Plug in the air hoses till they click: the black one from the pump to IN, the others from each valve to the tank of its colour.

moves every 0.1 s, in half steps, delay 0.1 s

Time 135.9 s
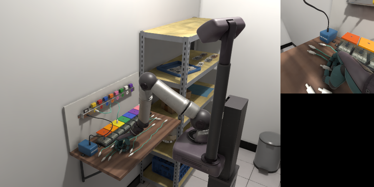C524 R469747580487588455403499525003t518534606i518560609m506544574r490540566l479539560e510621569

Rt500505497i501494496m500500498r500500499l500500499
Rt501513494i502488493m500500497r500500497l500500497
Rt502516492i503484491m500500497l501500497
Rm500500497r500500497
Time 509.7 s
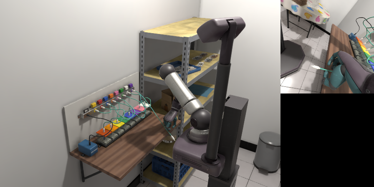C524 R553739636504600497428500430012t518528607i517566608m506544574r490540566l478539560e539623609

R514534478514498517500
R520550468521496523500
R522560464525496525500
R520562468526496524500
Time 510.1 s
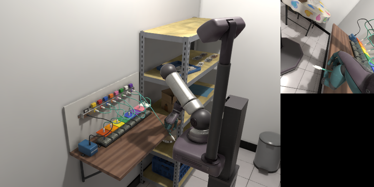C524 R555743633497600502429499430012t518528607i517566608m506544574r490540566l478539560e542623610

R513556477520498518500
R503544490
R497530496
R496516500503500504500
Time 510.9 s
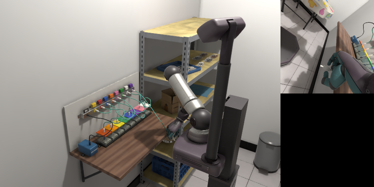C524 R556754630485598514430499429012t518528607i517566608m506544574r490540566l478539560e547627616

hold
R501502498
R501504498503498499500
hold
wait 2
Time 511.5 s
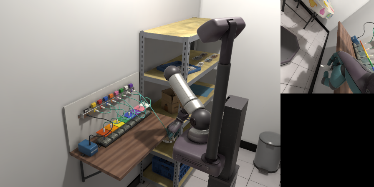C524 R556754630485598515430500428012t518528607i517566608m506544574r490540566l478539560e547628616

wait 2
Rt500505500i501495500
hold
Ri501495500
Rt500502500i500495500
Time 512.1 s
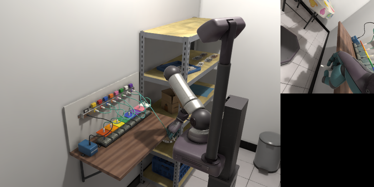C524 R556755630485598515431500428006t518532607i518562608m506544574r490540566l478539560e547628616

Ri500495500
Rt500502500i501495500
Rt500498499i500499499
Rt500505496i501494496m500500499r500500499l500500498
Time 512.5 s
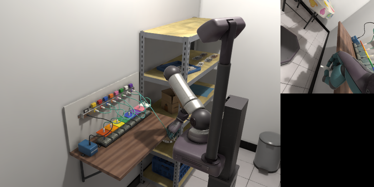C524 R556755630485598515431500428002t518533607i519557609m506544574r490540566l478539560e547628616

Rt501512493i502489492m500500497r500500497l501500497
Rt502516492i503486491
Rm500500497r500500497l501501497
Rt502515492i503486492m500500497r500500497
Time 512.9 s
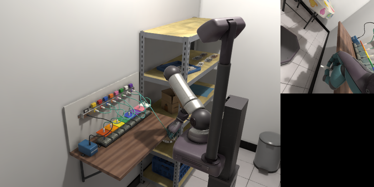C524 R556755630485598515431500428000t518535605i519556607m506544571r490540563l479539557e547628616

Rm500500497l501501498
Ri503485492m500500497r500500497l500500498
Rm500500497l500500498
hold
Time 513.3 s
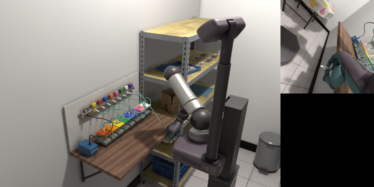C524 R556755630485598515431500428000t518535605i519556607m506544567r490540560l479540554e547628616

Rm500500497r500501497l500501498
R501496498
R500482500
R497466501501500503500m500501498r499501499l500501499
R489448508507500508500
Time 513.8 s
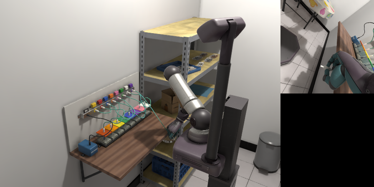C524 R556754630485598515430500428000t518535606i519556608m506544564r490541557l479541552e547627616

R476438514513498519500
R458426527521498528500i503485490r500501499
R440418537526498535500
R424412549529498539500
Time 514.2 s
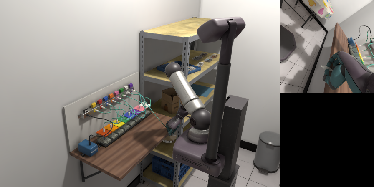C524 R552746632478596520431499428000t518535606i519556608m506545563r490542556l478542551e549621613

R415410553530498540500
R410410558530498540500
R408410558532498541500
R407414560532498541500
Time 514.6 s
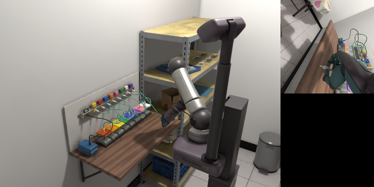C524 R540732641460585533432496427000t518535606i519555607m506545563r490543556l478542551e553613608

R406418562532498541500
R402424564531498543500
R397432569531498543500
R392444570531498543500
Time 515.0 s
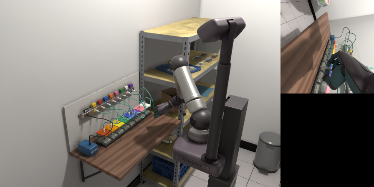C524 R524719651443569545434494425000t518535606i519555607m506545563r490543556l478542551e555609606

R388458573530498540500
R385474575530498540500
R384488577530498540500t502516491i503484490
R383502579526498535500
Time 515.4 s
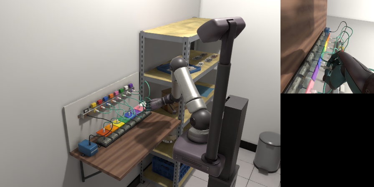C524 R507711662430547553437492423000t518535606i519555607m506545563r490543556l478542551e555613609

R386514576521498528500
R409522559514500519500
R440528537
R470522517
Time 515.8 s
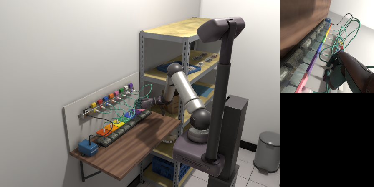C524 R489712674423529557439491421000t518535606i519555608m506545562r490543556l478542551e551625616

hold
hold
hold
hold
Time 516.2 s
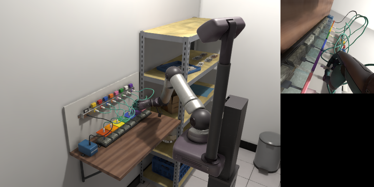C524 R485715677422526558439491421000t518535606i519555608m506545562r490543556l478542551e550629618

hold
hold
R501506498501500498500
R501514498504500497500
R501516498
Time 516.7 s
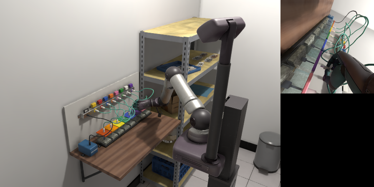C524 R485715677423526558439491421000t518535606i519555608m506545562r490543556l478542551e550629618

R501514498
R501510498501500498500
R501510498
R501512498
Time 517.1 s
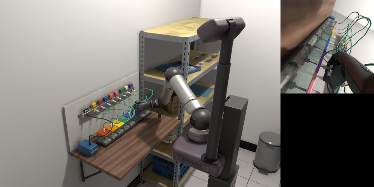C524 R485717677423526558439493421000t518535606i519555608m506545562r490543556l478542551e549631619

R501512498
hold
hold
hold
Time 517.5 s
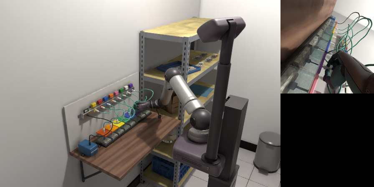C524 R485719677423526558439493421000t517535606i519555608m506545562r490543556l478542551e549632619

hold
R501498498
R501492498
R501488498502500497500
R501488498501500494500
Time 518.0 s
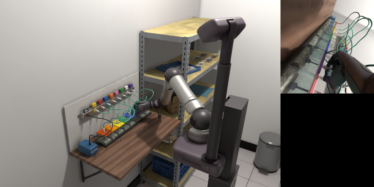C524 R485718677423527558439493421000t517535606i519555608m506545562r490543556l478542551e549632619

R502490497502500492500
R503496495502500492500
R502504497
R502510497
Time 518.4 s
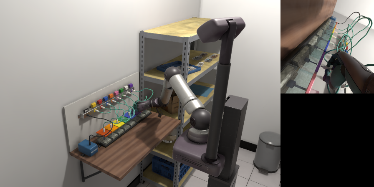C524 R486717677424529558438496421000t517535606i519555608m506545562r490543556l478542551e549630618

R501514498
R501512498501500498500
R501508498
hold
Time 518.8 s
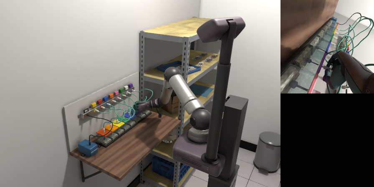C524 R486719676424529558439497421000t517535606i519555608m506545562r490543556l478542551e548630618

hold
hold
R501508498
R501510498
hold
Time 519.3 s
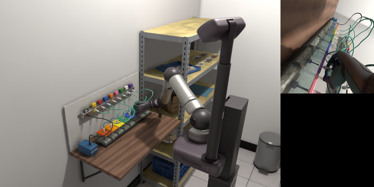C524 R486719676424529558439498421000t517535606i519555608m506545562r490543556l478542551e548630618

hold
R503506499
hold
hold
R500504500493500496500t503520488i504481487
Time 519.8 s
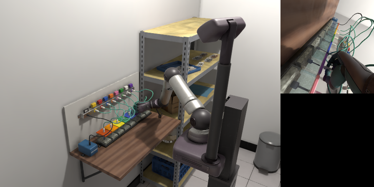C524 R486720676424529558439498421000t517536606i519555608m506545562r490543556l478542551e548631618

R499504502487500495500r500501500
R500508500487500495500
R502514501i504480486
R504520500
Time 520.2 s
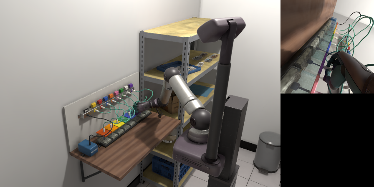C524 R485720677425534556439495421000t516536606i519556608m506545562r490543556l478542551e548631618

R509524500
R511528501
R511530501
R510528503
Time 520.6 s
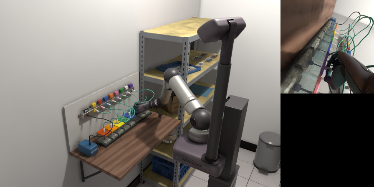C524 R485722676424534556439494421000t513536605i519556608m506545562r490543556l478542551e547632619

hold
hold
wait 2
R509506500
R509496500
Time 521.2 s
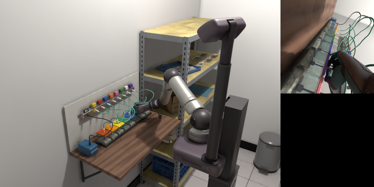C524 R486723677424534556439494421000t513537605i519556608m506545562r490543556l478542551e548633619

R509492500
hold
hold
Rt506520487
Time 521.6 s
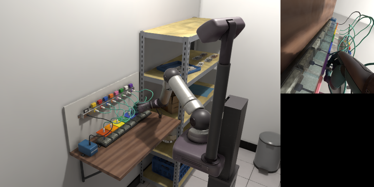C524 R486722677425535556439494421000t515536606i519556608m506545562r490543556l478542551e548632619

hold
hold
Rt505518489i504481487m500500501
Rt504509495i502491493m500499505r500500503l501499503
R506498501t503499500i500503498m500498508r500496506l501498507
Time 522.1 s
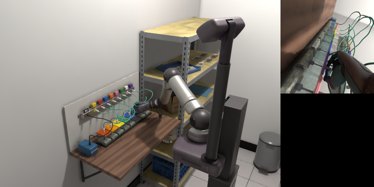C524 R486722677425535556439494421000t515536606i519556608m506545563r490543556l478542551e548632619

Rt502494502i499507499m500500506r500497508l500499505
Rt501493502i498507499m500500506r500498507l500499503
Rt500495501i498505500m500500505r500500506l500500502
Rt500499499i499502500l500500503
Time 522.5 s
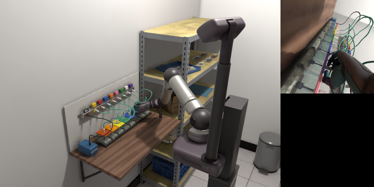C524 R487722677425535556438494421008t518531607i518563607m506544572r490540565l479540557e548632619

Ri500499500r500501503l500500503
Rl500499503
Rl501499501
R499492497501500498500r499500500l500500499
R497482496502500497500r499500499
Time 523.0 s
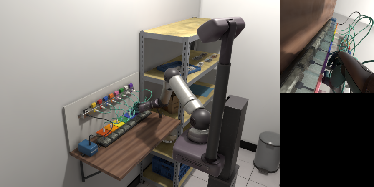C524 R487722677425535556438494421008t518531606i518563607m506543574r490540568l479539561e548632619

R497470496502500492500l500500499
R496464495503500490500r500500499
R496466495r500500499
Rm500501500
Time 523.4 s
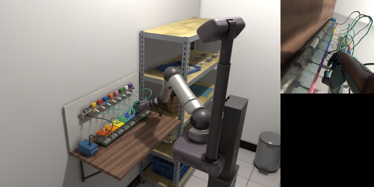C524 R486719677426536556438497421008t518531606i518563607m506543574r490540567l479539560e547629617

Rr500500499
R501494498501500498500
hold
hold
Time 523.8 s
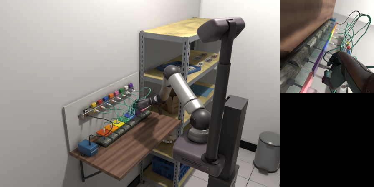C524 R486716677427537557438498421008t518531606i518563607m506544574r490540566l479539559e547626615

R506498494t500498500i500502500
R510496490m500500501
R519496483t500498500l501500501
R527494476
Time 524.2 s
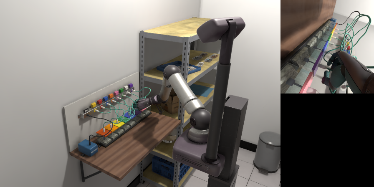C524 R486716676427538557439499421010t518529606i518565607m506544574r490540566l479539559e547626615

R534494471
R541494468e521478496
R546496464
R550496459r501501500
